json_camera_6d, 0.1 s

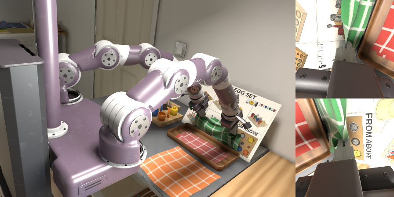R 401 150 1119, 33 64 69, 69 -67 28, 2. L 282 78 1241, 34 64 69, -69 67 -28, 2. Base. Camera 1474, 11 -90 -42
{"right": {"position": [0.401, 0.150, 1.119], "rotation": [-0.641, -0.382, 0.666, 0.691, -0.665, 0.284], "gripper": 0.002}, "left": {"position": [0.282, 0.078, 1.241], "rotation": [0.641, 0.383, -0.665, -0.689, 0.670, -0.278], "gripper": 0.002}, "base": [0.000, 0.000, 0.000]}

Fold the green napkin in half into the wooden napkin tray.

{"right": {"position": [0.389, 0.153, 1.110], "rotation": [-0.641, -0.382, 0.666, 0.691, -0.664, 0.285], "gripper": 0.004}, "left": {"position": [0.270, 0.082, 1.231], "rotation": [0.642, 0.384, -0.664, -0.690, 0.667, -0.282], "gripper": 0.000}, "base": [0.000, 0.000, 0.000]}
